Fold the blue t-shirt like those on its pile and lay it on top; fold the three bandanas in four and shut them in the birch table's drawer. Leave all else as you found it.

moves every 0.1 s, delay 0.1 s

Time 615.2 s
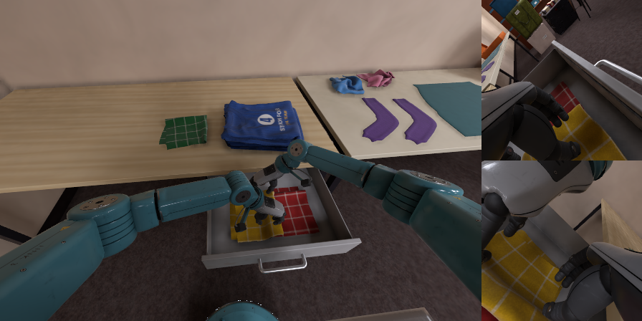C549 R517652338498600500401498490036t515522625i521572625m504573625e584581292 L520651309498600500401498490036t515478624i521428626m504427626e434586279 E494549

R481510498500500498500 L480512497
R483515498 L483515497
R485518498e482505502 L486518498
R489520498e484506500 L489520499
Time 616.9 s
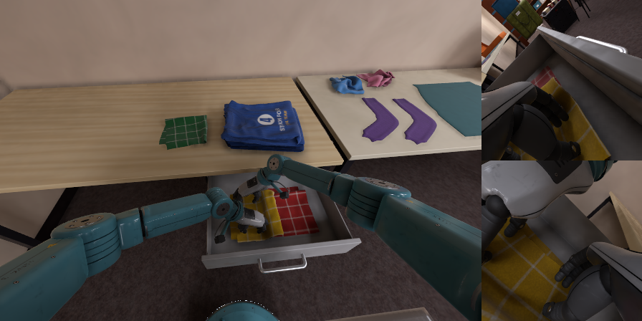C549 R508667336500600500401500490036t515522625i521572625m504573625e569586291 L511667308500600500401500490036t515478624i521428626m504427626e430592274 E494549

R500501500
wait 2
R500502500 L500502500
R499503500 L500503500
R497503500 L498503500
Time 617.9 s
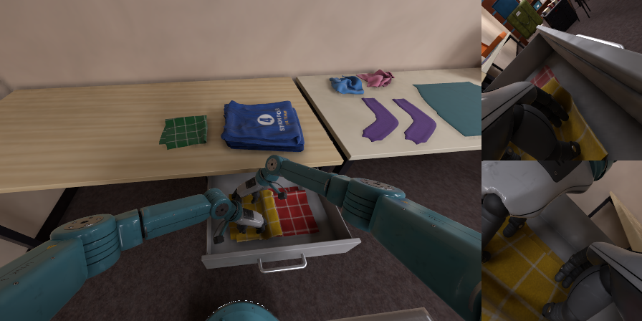C549 R506667336500600500401500490036t515521625i521571625m504572625e566587292 L509667308500600500401500490035t515478624i521428626m504428625e428592273 E494549

R493503499 L492503499t500501500
R495503499i500502501 L493503499
R496502499 L494503499t500502500
Rt501502499
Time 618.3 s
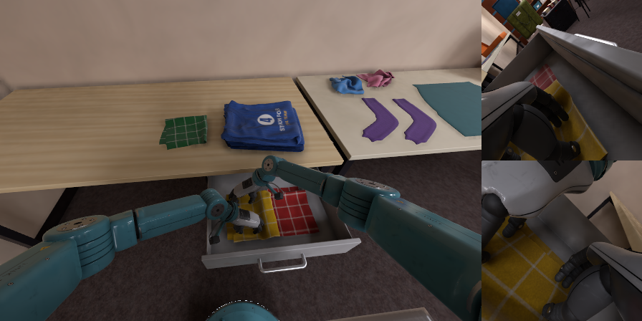C549 R503667336500600500401500490036t515520625i521571626m504572625e564587292 L507667308500600500401500490035t515478624i521428626m504427625e426592273 E494549

Rm500501501
R500503499
Rt500501500i500502500m500501501
hold
Lt501501501
Ri501503500m500502501
L498503499
R498503499 L496503499i501500499
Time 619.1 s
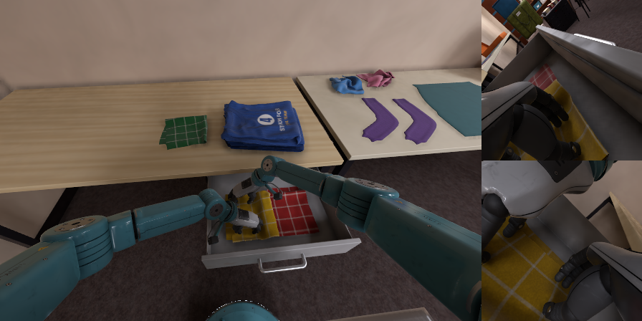C549 R503667336499600500401499490035t515522624i521573625m504572625e564587292 L506667308500600500401500490036t515478625i521428626m504428625e426592273 E494549

R496502499t500500501i500502500 L494503499t501502500
R493502498 L492503499
R491502499m500502500 L490503498m500501499
R490502499 L488502498t500502500i499500501
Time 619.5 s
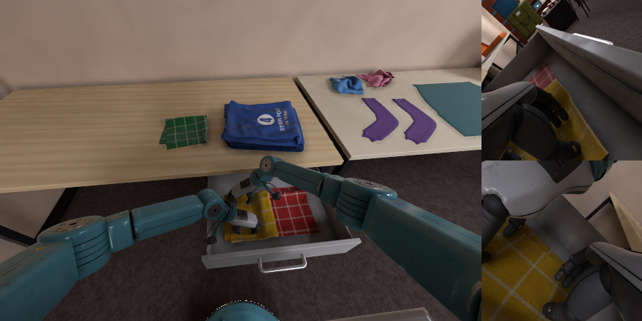C549 R501667336500600500401500490037t515521625i522574625m504572625e562587292 L504667308500600500401500490036t516479625i522428625m504428625e424592272 E494549

R490502498 L488502498
R490502498t500500499i499500500 L489502498e490497499
R490502498m500502501 L489502498m500499501
R490502499i500499500 L488502499
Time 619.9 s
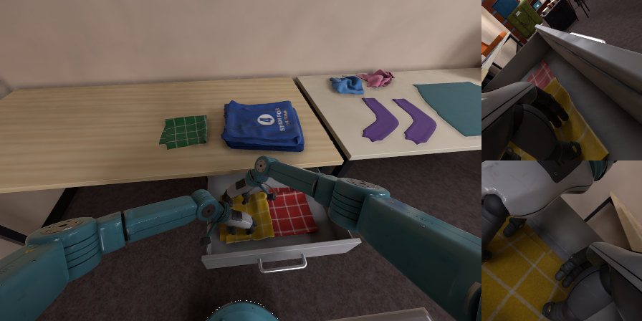C549 R497667335500600500401500490037t515521625i521574625m504573625e559587292 L500667307500600500401500490036t515479624i521428625m504428624e420591272 E494549

R490502499i500499500 L489502499t500502500
R492502499m500501500 L491502499
R494502499t500505500i500497500m500499500 L493502499
Rt500507499i500496499m500498499
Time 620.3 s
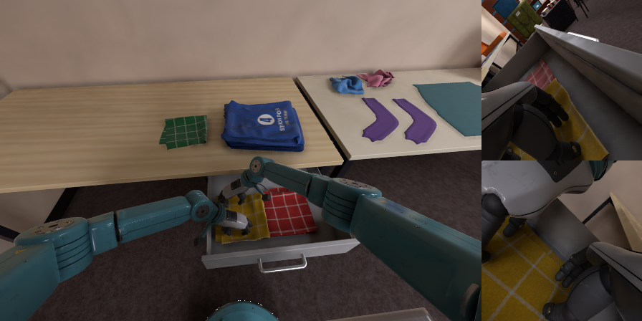C549 R493667335500600500401500490036t515521624i521572625m504572625e555587291 L496667307500600500401500490036t515479624i521428626m504428625e417591271 E494549

Rm500498500 Lt499502500
Ri500498500 L499502500
Rt500501500
R500501500t500499501i500501501
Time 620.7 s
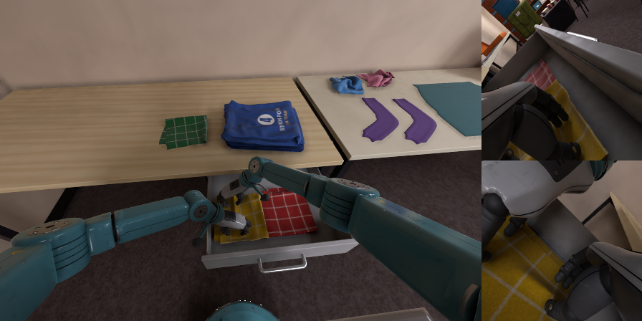C549 R492667335500600500401500490028t515527623i521570625m504570625e555587291 L496667306500600500401500490036t515479624i521428626m504428625e417591271 E494549

Li501500500
R500499500 L499499500t500501501
R501493500m500499500 L499493500
R500485500i500499500 L499485500
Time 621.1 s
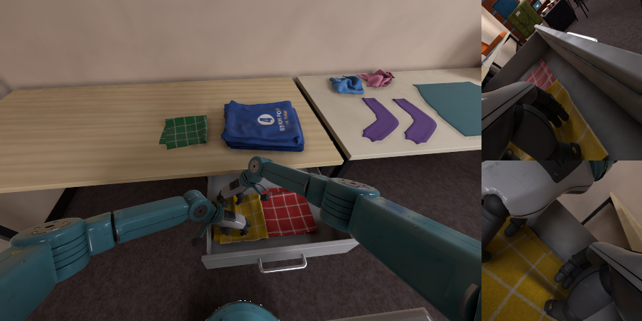C549 R492666335500600500401500490030t515525624i521570625m504570625e557586292 L496666306499600500401500490038t515480625i522428626m504428625e416590271 E494549

R500475500t500497500i500501500m500501501 L500476500t500499500
R499469500t500496500i500502500m500503501e520486509 L499470500i499500500
R499468500e519484510 L499468500
R499468500m500502500 L499468500
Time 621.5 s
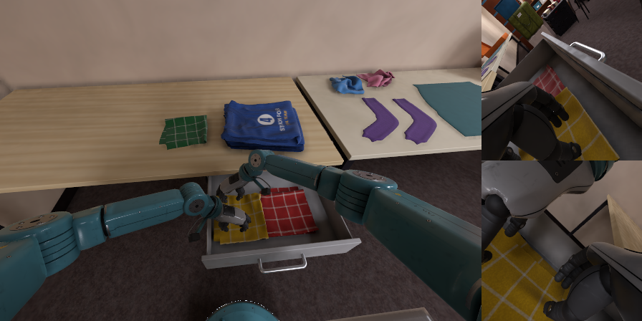C549 R492655335500600500401500490034t515522624i521572625m504572626e565582295 L495655306499600500401499490037t515480625i521428625m504428625e412586272 E494549

R498468499 L499468499
R498468499t500499500i500501500m500501500 L497468499i500499500m500499500
R497468499 L497468499
R497468499 L497468499e491484505
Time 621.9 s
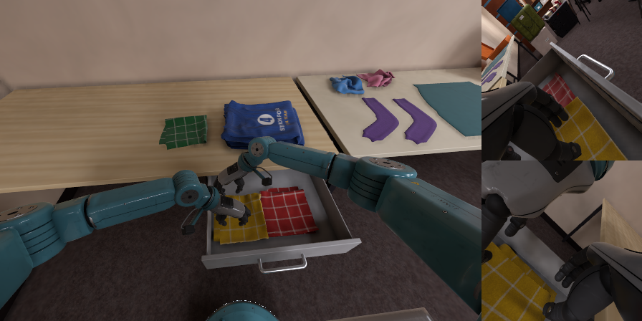C549 R491641334500600500401500490036t515521624i521573626m504573626e570576298 L494641306499600501401499490038t515480625i521427626m504427625e407581274 E494549

R497468499 L497468499e491483506
R497469499t500499500i500501500m500501500 L497469499t500501500
R496469499 L497469499
R497468500t500499500 L497468499i500499500m500499500
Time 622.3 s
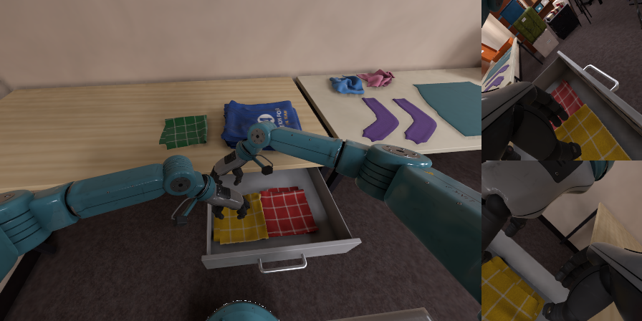C549 R490628334500600500401500490038t515521624i521574626m504573626e572570300 L493628305500600500401500490038t515480625i521427626m504427625e404574276 E494549

R497468499e503482506 L497468499
R497470499 L497471499
R497477499 L498477500
R498484500 L498485500
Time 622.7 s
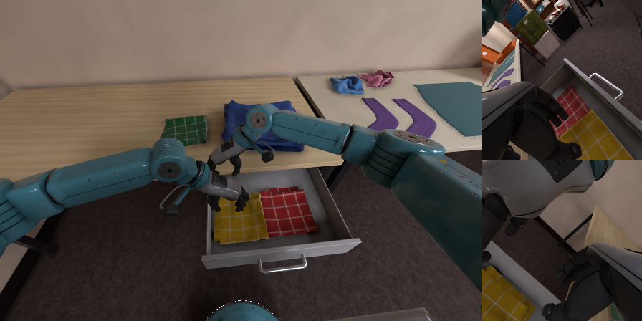C549 R489616334500600500401500490039t515520624i521574626m504574626e573564303 L492616305500600500401500490040t515480625i521426626m504426625e402569278 E494549

L499493500
R500498500 L500498500
hold
hold
R506495501500504501500t500498500i500501500m500501500 L500500500
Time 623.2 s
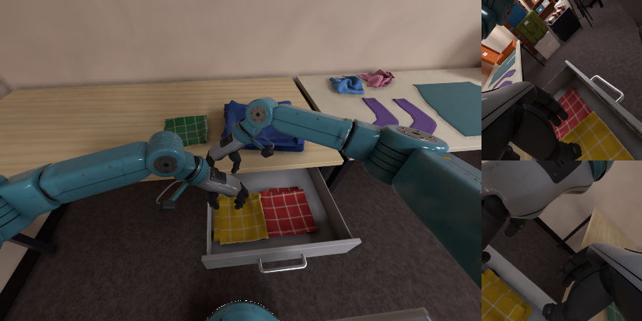C549 R488614334500600500401500490039t515520624i521574626m504574626e573563303 L492614305499600500401500490040t515480625i521426626m504426625e402568278 E494549

R513489502500508501500t500497500i500502500m500502500
R521482504500512502500i500502500m500503500
R526477505500516502500i500502500
R529474505501518503500t501498500i500502500m500502500
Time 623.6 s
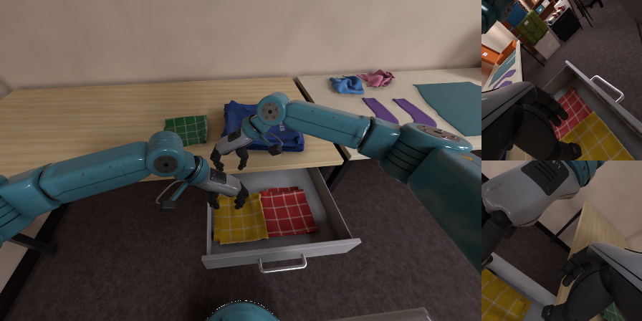C549 R498605335497600501401497510044t514518624i521576626m504577626e584560301 L492614305500600500401500490040t515480625i521426626m504426625e402568278 E494549

R529474505501518503500t501498500i500502500m500502500
R529474506500518503500t500497500i500502500m500502500e532484489
R529475506500518502500t500498500i500502500
R532477508501518503500m500501500
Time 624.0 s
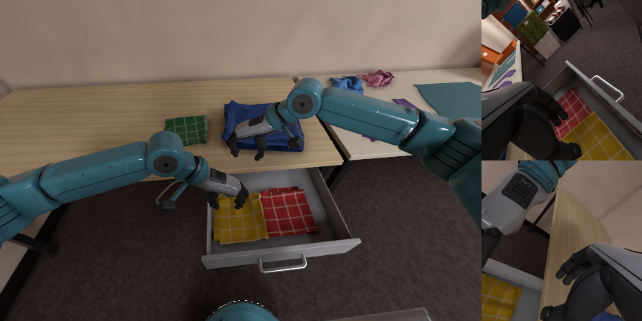C549 R508596338494600503406493533048t515515624i521578626m504579626e598554296 L492614305500600500401500490040t515480625i521426626m504426625e402568278 E494549

R533479510502518504500t500499500
R535480512502518504500
R535480512502517504500
R535481512503517504500
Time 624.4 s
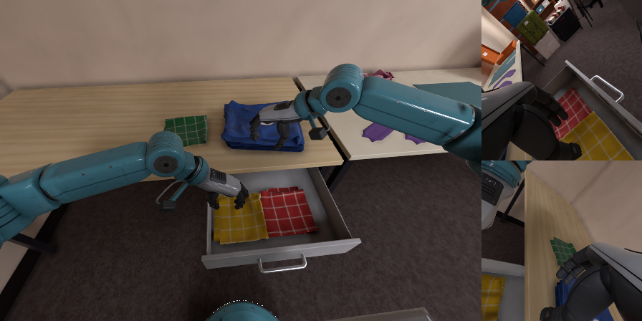C549 R523587342489599508418487555049t515514624i521579626m504579626e609551289 L492614305500600500401500490040t515480625i521426626m504426625e402568278 E494549

R534481512503517504500
R533482512502517505500
R530484512501516506500
R521490509498512510500
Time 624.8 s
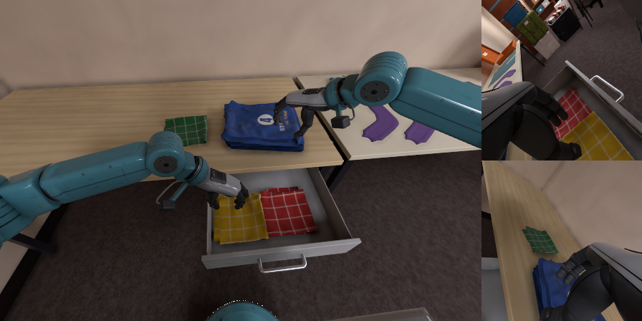C549 R536580348485598514435479573050t515514624i521579626m504579626e618549281 L492614305500600500401500490040t515480625i521426626m504426625e402568278 E494549

R513495507496508514500
R509498505495506516500
R508498505494506516500e509500489
R509499505494506516500
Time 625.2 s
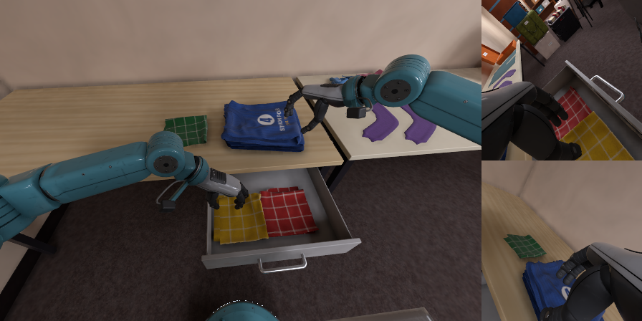C549 R540578350465593510449472581050t515514624i521579626m504579626e622549276 L492614305500600500401500490040t515480625i521426626m504426625e402568278 E494549

R509498505494507516500
R508498505494507516500
R508499505495506516500
R508499505495506517500
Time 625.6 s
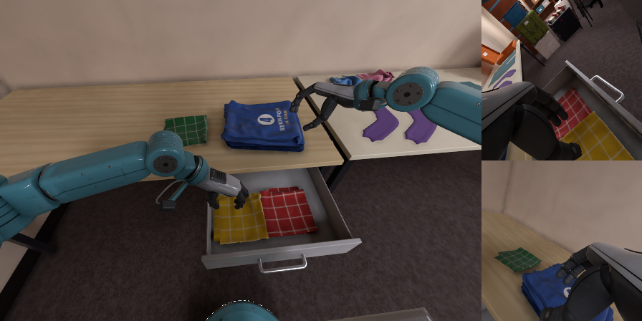C549 R543576352443582506465469588050t515514624i521579626m504579626e624551272 L492613305500600500401500490040t515480625i521426626m504426625e402568278 E494549

R508499504494506517500
R508499504494506516500
R508499504495507516500
R508499504495507516500
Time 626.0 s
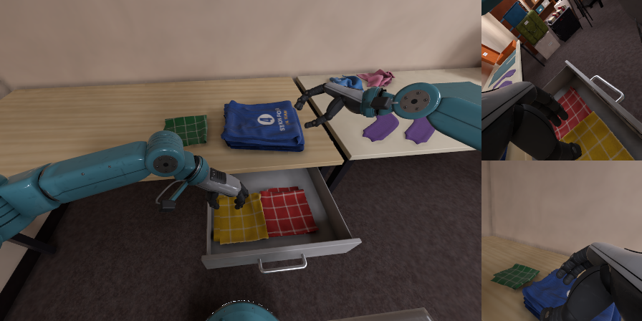C549 R545575354427568506479469593050t515514624i521579626m504579626e626553268 L492614305500600500401500490040t515480625i521426626m504426625e402568278 E494549

R508500504494506516500
R507500505494506516500
R507499505494506517500
R507499504494506517500
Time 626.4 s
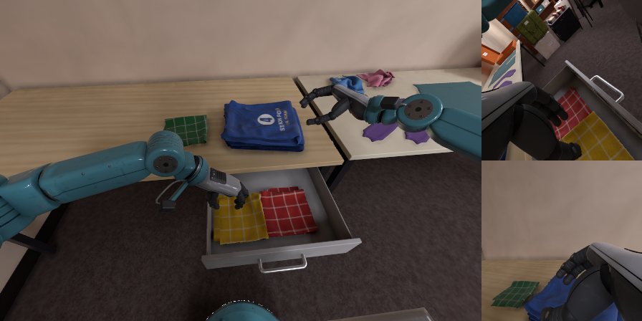C549 R548574356412547509497476597050t515514624i521579626m504579626e627557266 L492614305500600500401500490040t515480625i521426626m504426625e402568278 E494549

R507500504495507516500
R507500504495507516500
R506500503494506516500
R506500503494506516500
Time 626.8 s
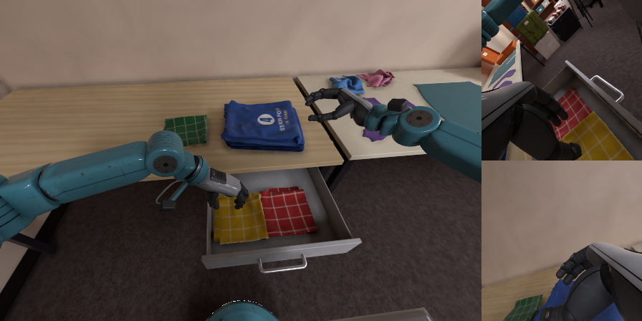C549 R551573357405527514510485598050t515514624i521579626m504579626e626563263 L492614305500600500401500490040t515480625i521426626m504426625e402568278 E494549

R506499504494506517500
R506499504495506517500
R506500504495507516500e493523492
R505500503495506513500e494519493
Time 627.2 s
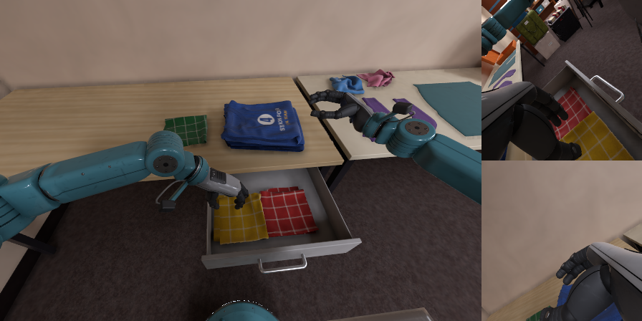C549 R553572359403508521521495598050t515514624i521579626m504579626e624571260 L492614305500600500401500490040t515480625i521426626m504426625e402568278 E494549

R503500501497504509500
R501500501498502505500
hold
hold
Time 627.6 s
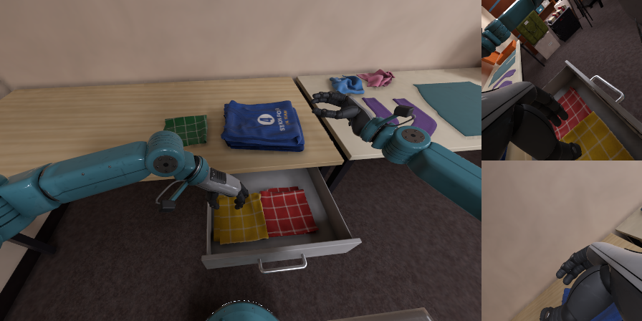C549 R554572360403500525525500597050t515514624i521579626m504579626e623574259 L492614305499600500401500490040t515480625i521426626m504426625e402568278 E494549

hold
B500503500
B500512500
B500524500
B500536500
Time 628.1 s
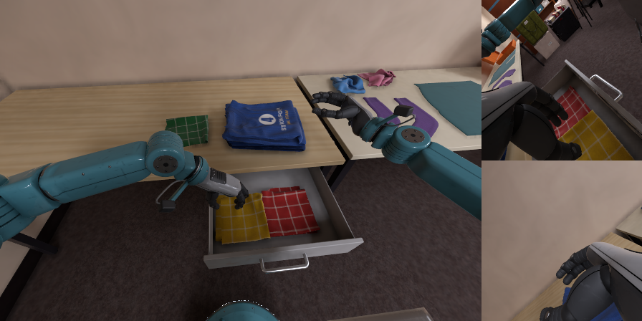C549 R554572360403500524524500597050t515514624i521579626m504579626e623574259 L491614305499600500401499490040t515480625i521426626m504426625e401568278 E494549

B500547499
B500555499
B500560500
B500563500
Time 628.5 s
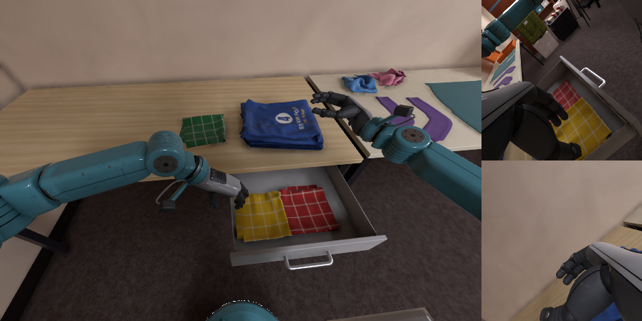C549 R554572360403500525525500597050t515514624i521579626m504579626e623574259 L492614305499600500401499490040t515480625i521426626m504426625e402568278 E494549

B501564499
B501562499
B500557500
B500550500
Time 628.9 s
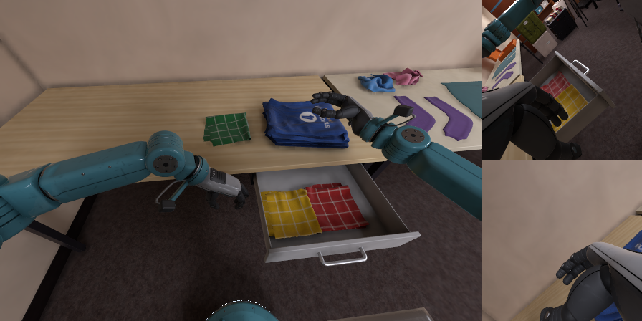C549 R554572360403500525525500597050t515514624i521579626m504579626e624574258 L492614305500600500401500490040t515480625i521426626m504426625e402568278 E494549

B500540499
B500529499
B500518500
B501507500
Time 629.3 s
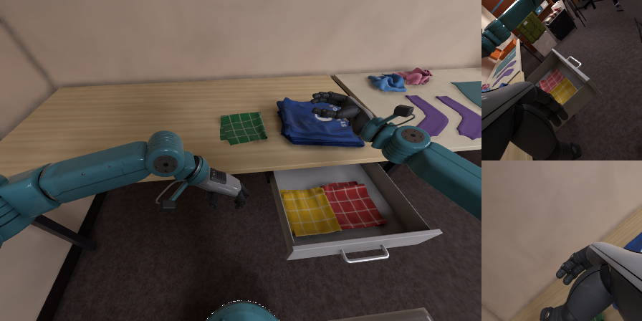C549 R554571360403500525525500597050t515514624i521579626m504579626e624574259 L492614305500600500401500490040t515480625i521426626m504426625e402568278 E494549

R502500500 B507503500
B518507501
B529513501
B539519501
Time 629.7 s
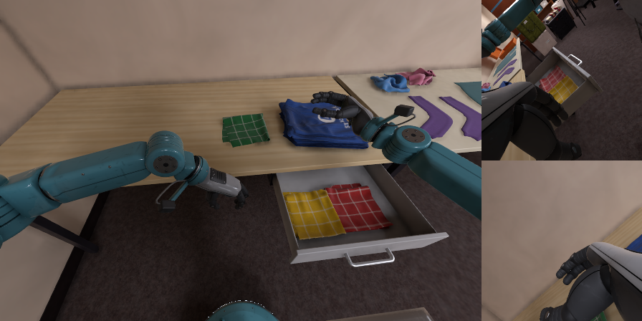C549 R554571360403500525525500597050t515514624i521579626m504579626e625574257 L492614305499600500401499490040t515480625i521426626m504426625e403568276 E494549

B547522501
B552525501
B556527501
B558528502
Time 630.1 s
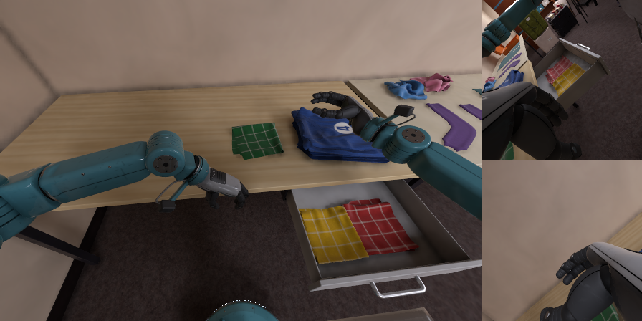C549 R554571360403500525525500597050t515514624i521579626m504579626e623574259 L492614305499600500401499490040t515480625i521426626m504426625e401568278 E494549

B558527502
B555525501
B550523501
B543520501
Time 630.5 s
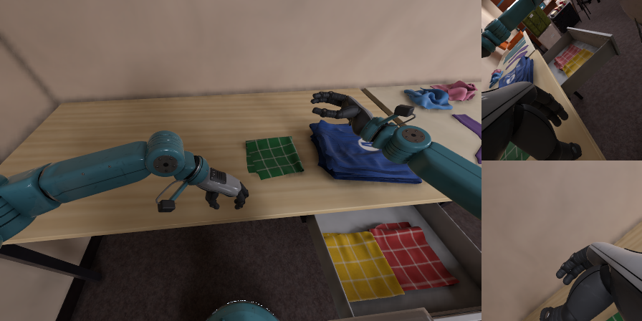C549 R554572360403500525525500597050t515514624i521579626m504579626e623574258 L492614305500600500401500490040t515480625i521426626m504426625e402568277 E494549

B535516501
B526512501
B515507500
hold
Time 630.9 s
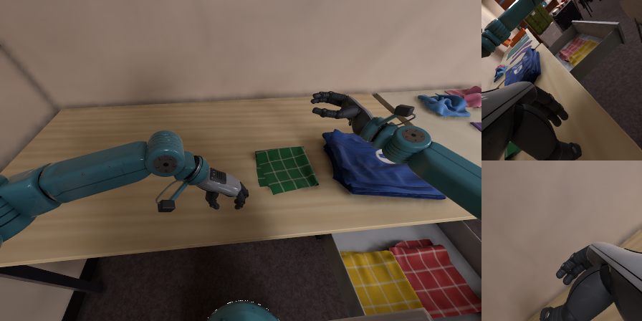C549 R554572360403500525525500597050t515514624i521579626m504579626e624574258 L492614305500600500401500490040t515480625i521426626m504426625e402568277 E494549

hold
hold
hold
hold
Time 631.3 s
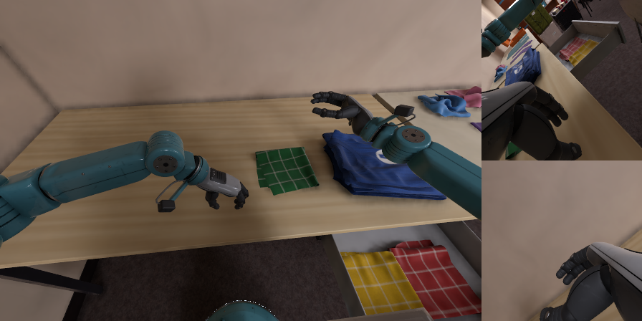C549 R554571360403500525525500597050t515514624i521579626m504579626e623574259 L492614305499600500401500490040t515480625i521426626m504426625e402568278 E494549

hold
hold
L502501503500497500500
L505502507500493500500
L509502512500488500500
